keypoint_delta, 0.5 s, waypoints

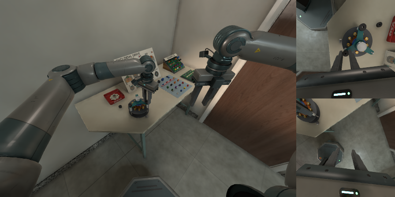R 236 342 318, 0 100 0, 100 0 7, 50. L -7 477 457, 0 100 0, -79 0 61, 24. Base. Camera 1350, 0 70 71, 100 0 0

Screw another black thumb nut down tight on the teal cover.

R500500500 L500499501483499449520499551 B500500500
